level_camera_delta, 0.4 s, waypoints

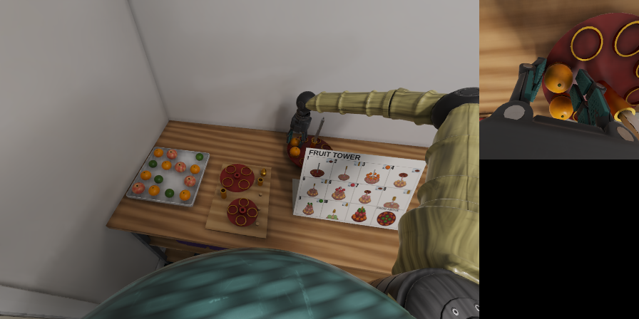R 290 734 752, 1 100 -1, 85 -1 -52, 54. Base. Head -13 50. Camera 817, 0 76 65, 100 0 0

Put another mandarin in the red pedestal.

R495474499500500500501 B500500500
